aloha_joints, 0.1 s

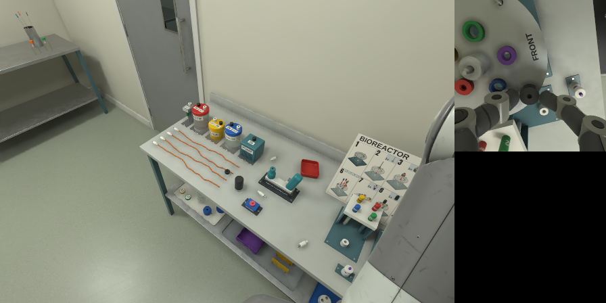R joints 6 27 -36 119 11 48 153, 430 -277 177, 0 0 -100, -74 68 0, 25, tips 0 -26 176, 30 125 157, 0 22 178, -30 125 157. Torso joints 788. Base. Camera 18 180 879, 67 20 -72, 28 -96 0
[0.099, 0.471, -0.633, 2.072, 0.192, 0.842, 2.671, 0.16, 0.000, -0.026, 0.176, 0.030, 0.125, 0.157, 0.000, 0.022, 0.178, -0.030, 0.125, 0.157, 0.788, 0.000, 0.000, 0.000]

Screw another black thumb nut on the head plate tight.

[0.191, 0.441, -0.526, 2.066, 0.113, 0.835, 2.290, 0.23, 0.000, -0.030, 0.176, 0.030, 0.124, 0.157, 0.000, 0.028, 0.179, -0.030, 0.125, 0.157, 0.788, 0.000, 0.000, 0.000]
